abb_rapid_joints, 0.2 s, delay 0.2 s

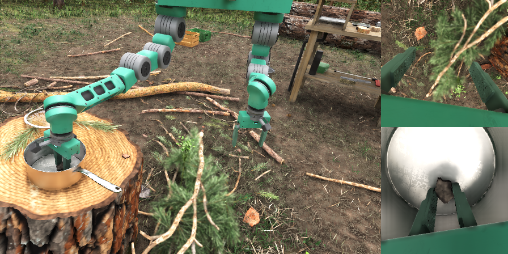R joints 30 51 25 17 134 109 -32, 562 -622 633, -6 -19 -98, -56 -81 19, 29. L joints -19 -13 85 36 127 138 147, 471 73 665, 0 0 -100, 0 -100 0, 104. Torso joints 16. Camera 1242 -286 1252, -83 13 -55, 10 99 7
T_ROB_R: MoveAbsJ [30.5,50.7,25.0,16.7,133.7,109.0,-31.6], vmax, fine, tool0;
T_ROB_R: g_MoveTo 28.6;
T_ROB_L: MoveAbsJ [-19.1,-13.2,85.1,36.0,127.5,138.1,146.5], vmax, fine, tool0;
T_ROB_L: g_MoveTo 104.0;
Set_torso [15.8];

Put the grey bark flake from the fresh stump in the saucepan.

T_ROB_R: MoveAbsJ [30.5,50.7,24.9,16.7,133.8,109.0,-31.6], vmax, fine, tool0;
T_ROB_R: g_MoveTo 59.6;
T_ROB_L: MoveAbsJ [-19.2,-12.4,83.3,36.9,126.7,133.9,146.1], vmax, fine, tool0;
T_ROB_L: g_MoveTo 64.0;
